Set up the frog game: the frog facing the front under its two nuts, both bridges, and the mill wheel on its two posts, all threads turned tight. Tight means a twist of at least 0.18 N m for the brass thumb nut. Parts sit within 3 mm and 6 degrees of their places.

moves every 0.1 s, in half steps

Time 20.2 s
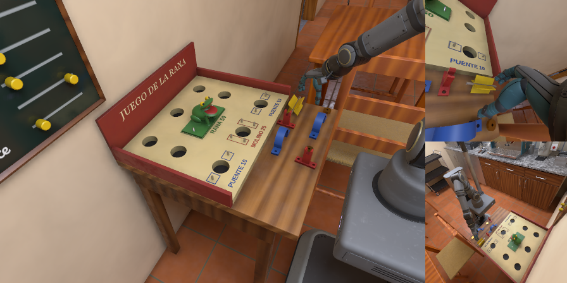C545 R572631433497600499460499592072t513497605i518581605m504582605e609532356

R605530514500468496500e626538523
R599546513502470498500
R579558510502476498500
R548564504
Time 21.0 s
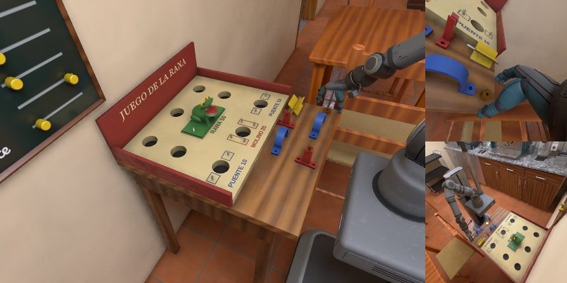C545 R590645434499600499443500582072t513497605i518581605m504582605e631543365

hold
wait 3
R498500502
R496500502
hold
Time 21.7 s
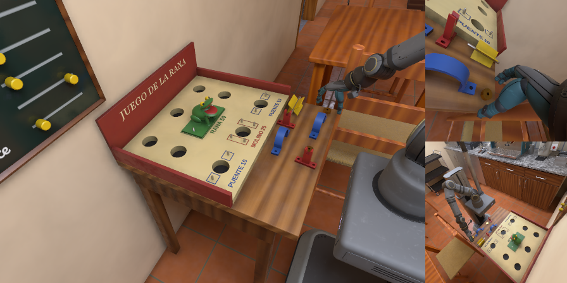C545 R590645435499600499443500582072t513497605i518581605m504582605e631543365

hold
R498500502
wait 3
Ri500501500m500498500
Rt500498500i499503500m500483496
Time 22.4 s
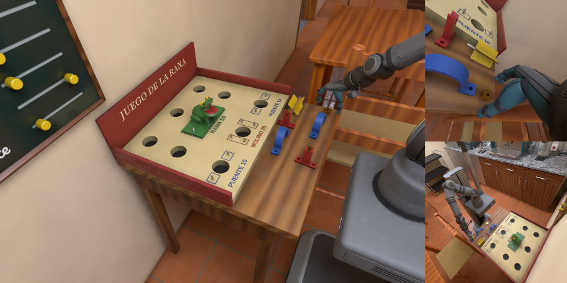C545 R590645435499600499444500583072t513497605i518582605m504581605e631543365

Rt500495499i497505499m500467484
Rt500494499i496506499m501461465
Rt500495499i496504499m502474463
hold
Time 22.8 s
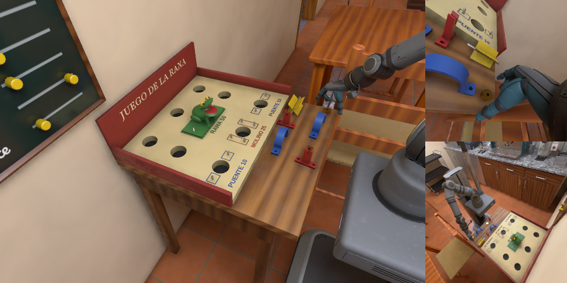C545 R590645435499600499444500583061t513491604i514588604m505539573e631543365

hold
hold
R500508498500506498500t500501500i500499500
R500516496502510498500t500506501i500494501
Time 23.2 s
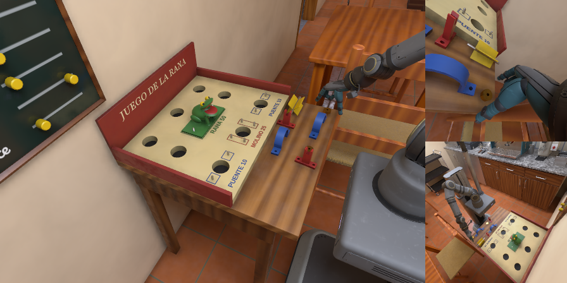C545 R590645435500600499444500583060t513490603i513588604m506537563e631543365

R500524496502512498500t500511501i500489501
R500526498t500515501i500489500
R500520498t500512500
Rt500511500i500492499
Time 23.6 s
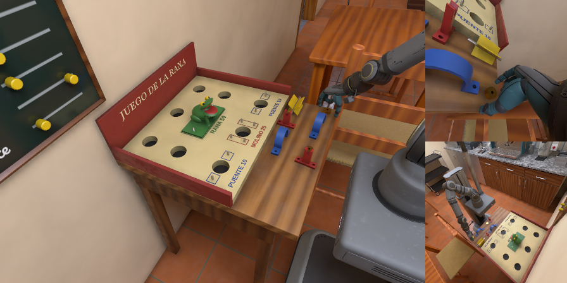C545 R590649434500600500448500586038t513505605i513574606m506537563e628543367

R498506500t500502500i500498500
R498502500t500509500i500491500m500500499
Rt500501500i500498500
Rt500503500i500495500
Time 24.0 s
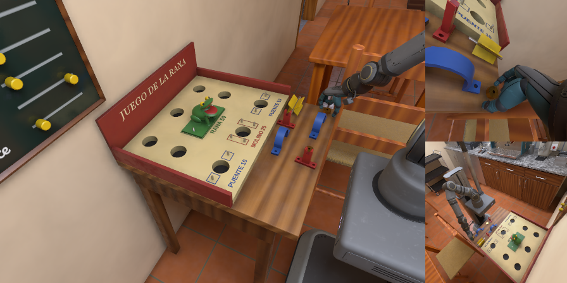C545 R590650434500600500448500586027t513512605i513567605m506537562e628543368

Rt500504499i500494499
Rt501516497i502482497m500500498
Rt500503500i500498500m499500500
Rt499502501i499498501m500500501
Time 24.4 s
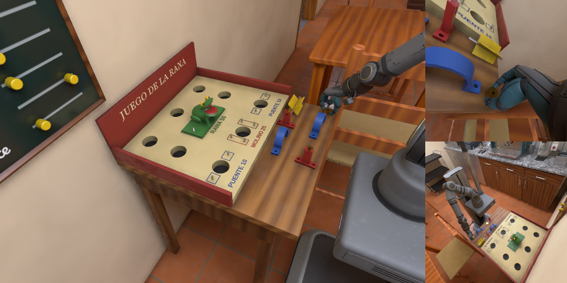C545 R590650434500600500448500586014t513520603i514556604m505537561e628543368

Rt500501500i500499500m500500501
Rt500510498i501490498m500500498
Rt500501500i500499500m500500501
Rt500500501m500500501
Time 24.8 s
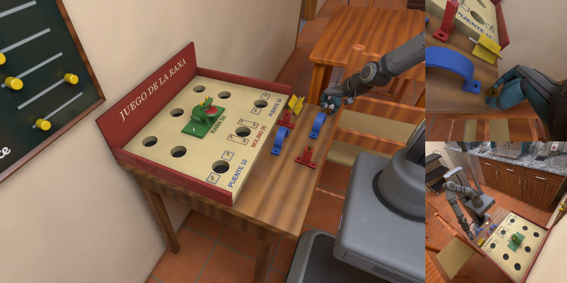C545 R590650434500600500448500586012t513521604i513555605m505537561e628543368

Rt500506499i500495499m500500499
Rt501513497i501488497m500500497
R498498500t501516495i502485495
R496476500m500500497
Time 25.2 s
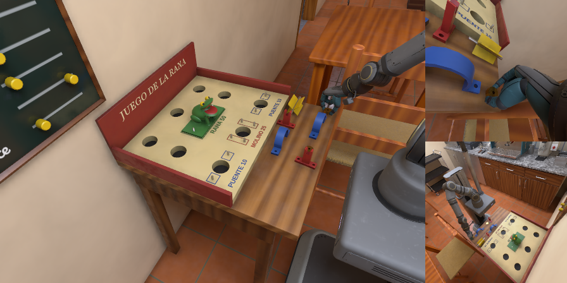C545 R590650434500600500448500586010t513523604i513555605m505537560e628543368

R492448501t501515496i502485496
R478422498500498500500m500500497
R457412493500496500500
R429420485500490500500
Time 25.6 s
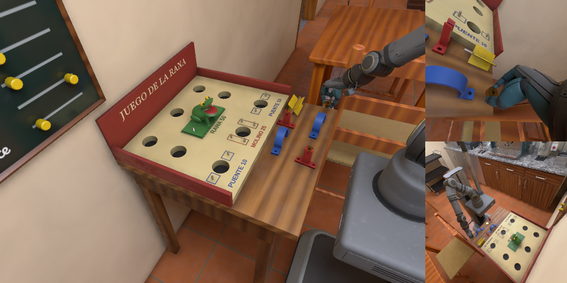C545 R587640434500600500448500585010t513523604i513554605m506537556e625538362

R402434479498488500500i503485495m500500498
R380450475498484500500
R364460474500484500500
R358466473500482500500m500501498
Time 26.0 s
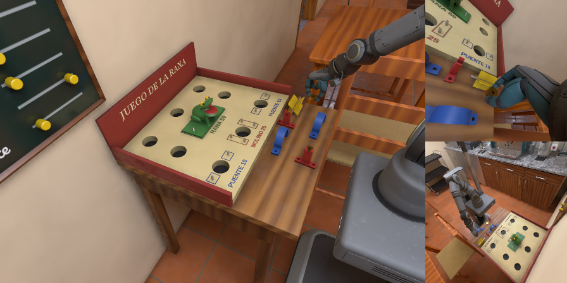C545 R571631431501600500442500581010t513523604i514554605m506537555e616534358

R356468473500482502500
R353468471500482502500
R353468471500482502500
R353468471500482500500
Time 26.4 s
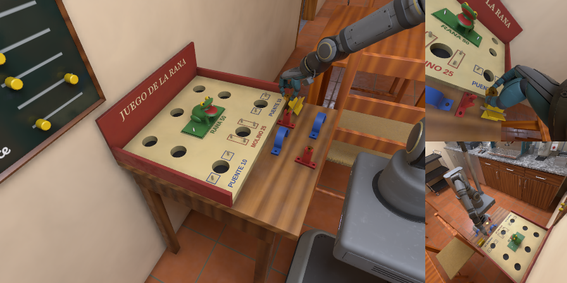C545 R548626426500600500434500575010t513523604i514554605m506538553e605532358

R353468471500482500500
R353470471500482500500
R353470471500482500500
R353470471502480500500
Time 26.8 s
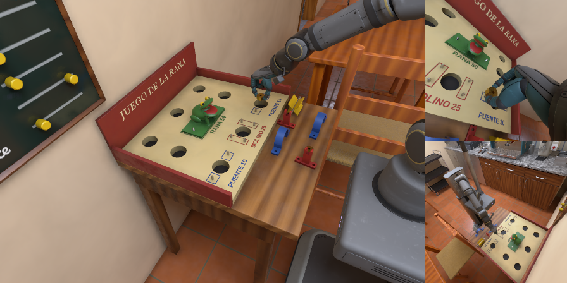C545 R525621422501600500427501569010t513523604i514554605m506538553e595534361

R353470471502480502500
R355468471502482502500
R355470471500482502500
R359472471500482500500
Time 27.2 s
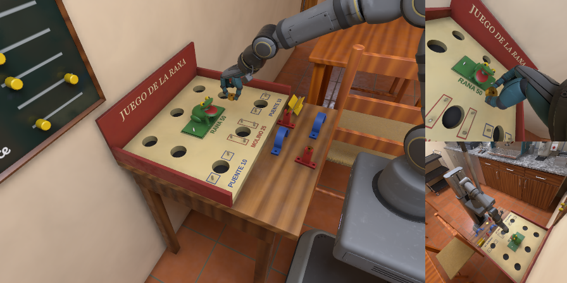C545 R502616418500600500421500561010t513523604i514554605m506538553e585538365

R364480472500482500500
R376494475500484500500
R392514478500486502500
R412540483500490502500
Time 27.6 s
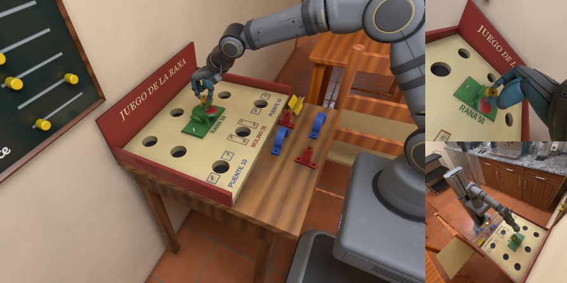C545 R482615414501600500415501553010t513523604i514554605m506538553e573546370

R433564485500492502500
R453586490
R471602494
R486598497
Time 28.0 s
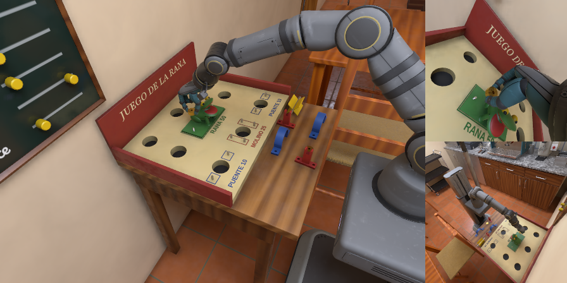C545 R473627412500600500414500550010t513523604i514554605m506538553e565554372

R496582500
R500554500e491520511
hold
hold
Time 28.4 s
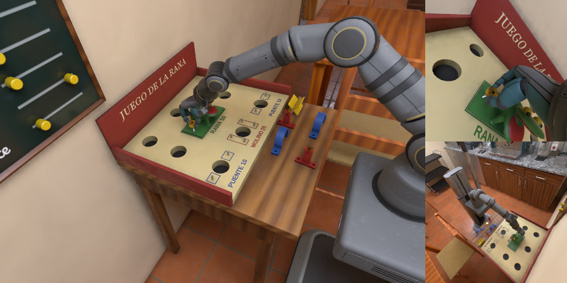C545 R472637412500600500414500550010t513523604i514554605m506538553e562558374

hold
hold
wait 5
R502500500502504500500
R502502502506514500500t502515496
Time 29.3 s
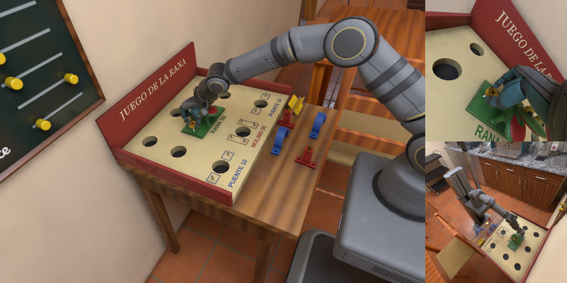C545 R472638412500600500414500551010t513523604i514554605m506538553e562558374

R502502502508520501500
R500506502
R500508500
R500510502
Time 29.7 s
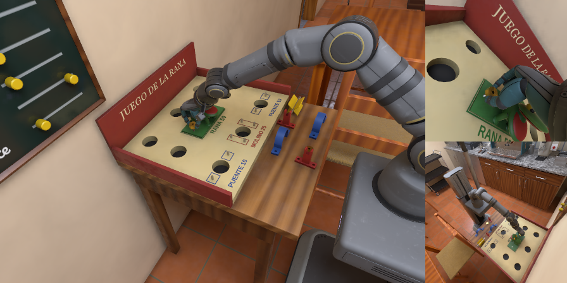C545 R472639412500600504418498558010t514523604i514554605m506538553e560557370

R500512500500502500500
R500514500
R500512500
hold
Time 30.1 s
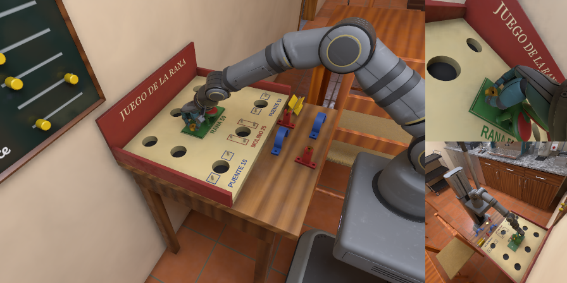C545 R472641412500600503419498558010t514523604i514554605m506538553e559558369

hold
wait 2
R502500502500508500500t502512497i501488496
R502500500502510498500t500505499i500495499
R502502498515492487500t500499500i500501500
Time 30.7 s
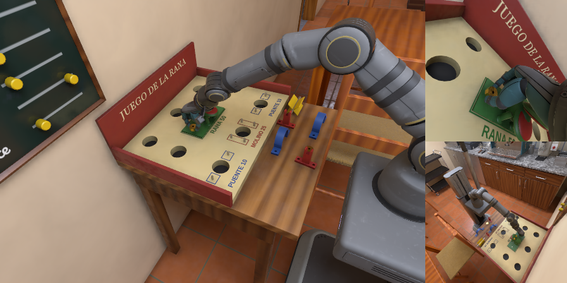C545 R472641412500600504420498560011t514523604i513555605m506538553e558558368

R508502495528468476500
R524502504528464476500t500498500i501501500
R545502513t500497500i501501500
R558502502t500495500i500503500m500500501
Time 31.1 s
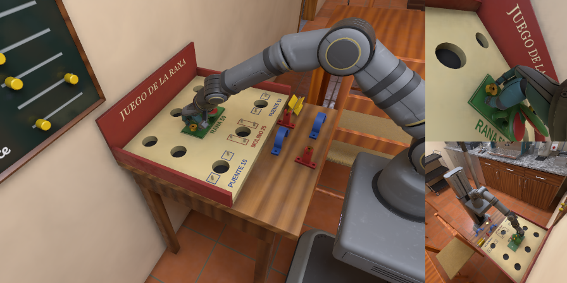C545 R475641413509598517412500548016t514521604i514562606m506538553e558557367

R559500480t499495500i499501499m500499504
R533498453m500498506
R500498442m500499506
R464500453i501496499m500500505
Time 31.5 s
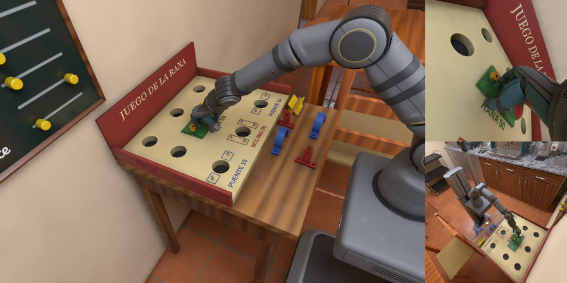C545 R482641409510598519412500547020t513516604i512562605m506536559e560551362

R442502476
R447502516
R467502547i500506501m500500501
R502500558i500508502
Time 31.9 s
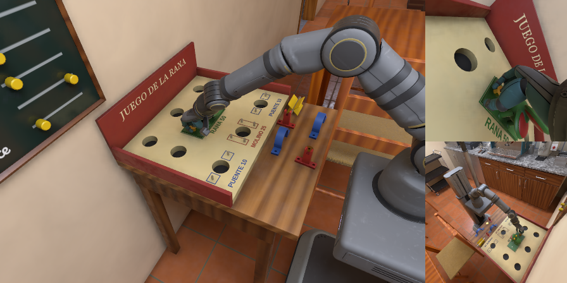C545 R474642407510598518411501546017t513516604i515554603m506536562e556556363

R534500556i498511502
R556502528i498507501
R555500488i498500500
R529496456i499497500
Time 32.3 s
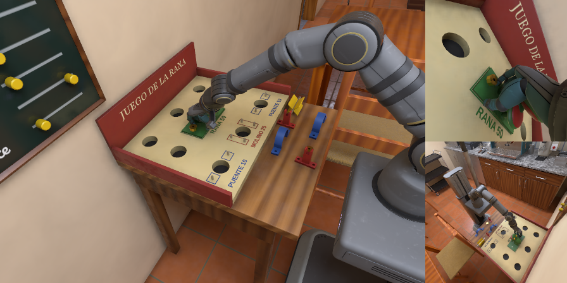C545 R480642413510598518412500547025t513516604i512570606m506536562e559554365

R500498442i500494500
R466498452i502492500
R440500472i502496500
R445502516
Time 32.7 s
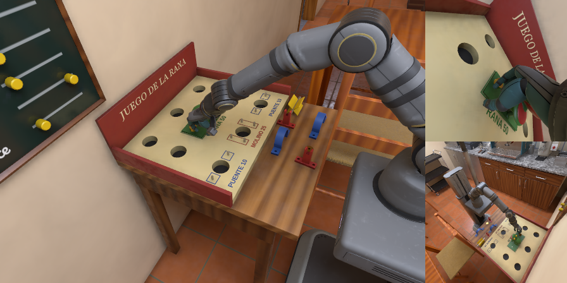C545 R478641406510598518412500547019t513516604i513557605m506536562e558552360

R465502547i500504501
R502502558i499507501
R534500556i498511501
R559502532i498509500
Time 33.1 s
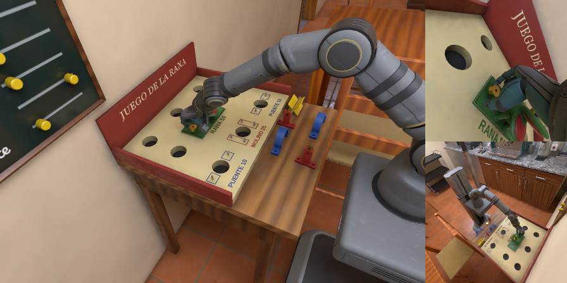C545 R475642412510598518411500546023t513516604i514566606m506536562e557556365

R557500490i498500500
R531498456i499499500
R500500442i500496500
R464500453i502493500
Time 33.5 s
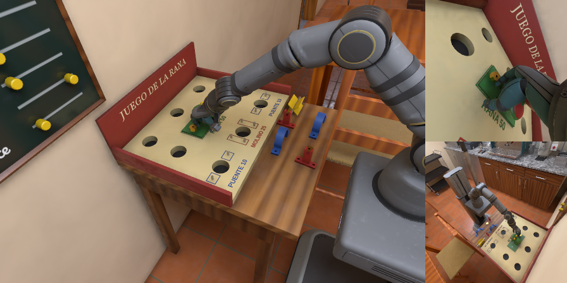C545 R482642410510598518412500548023t513516604i511565605m506536562e560551361

R440502474
R445502516
R466502549
R502500558i500507501e509520541
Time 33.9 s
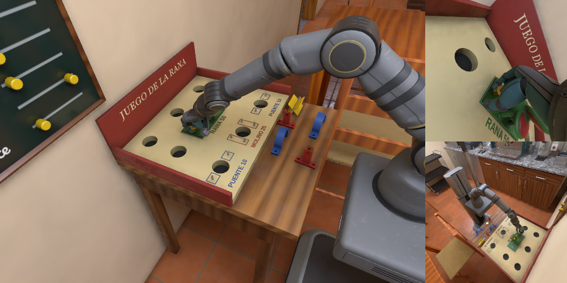C545 R474642407510598518411500546018t513516604i514555604m506536562e556556362

R534500556i498510501e523498532
R556502526i498505500
R555500488i498499500
R529498456i499497500
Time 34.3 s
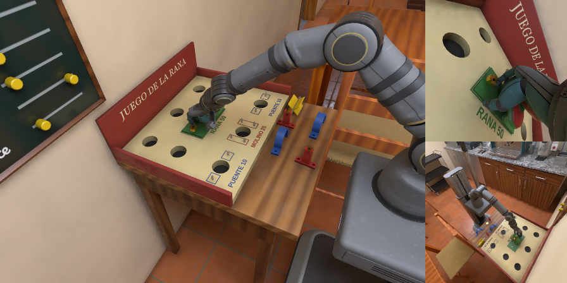C545 R480642413510598518412500547024t513516604i512569605m506536562e559554365

R500500442i500494500
R464500453i502493500
R440502474i502497500
R445502518
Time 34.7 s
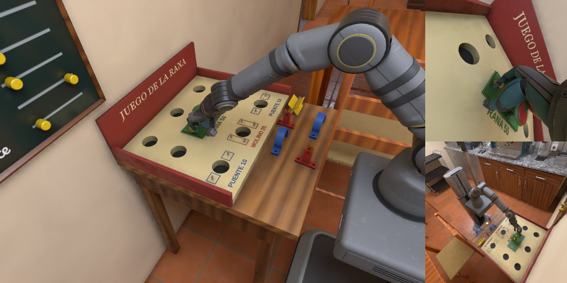C545 R478642405510598518412500547019t513516604i513558605m506536562e558553360

R463502545
R480500548i499506501
R489500541i498509501
Ri498506500
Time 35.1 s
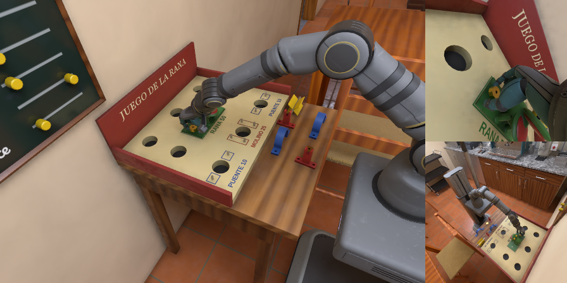C545 R473642411510598518411501547021t513516604i513563606m506536562e556558365

Ri499502500
Ri500499500
hold
hold
R519498509i500499500
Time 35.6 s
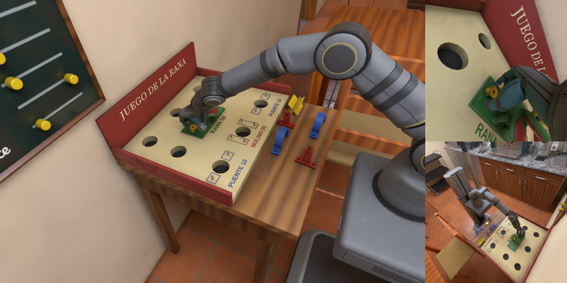C545 R472642412510598518412500547021t513516604i513563605m506536562e556559366

R537498513
R553498510
R556500494
R542500473
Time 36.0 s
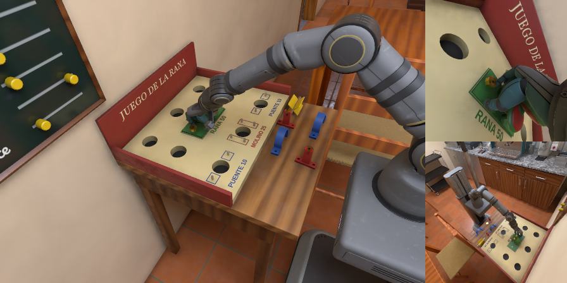C545 R479642413510598518412500547022t513516604i512565606m506536562e559555365

R525500454500500500500
R494500450i501498500
R468500454
R452502478
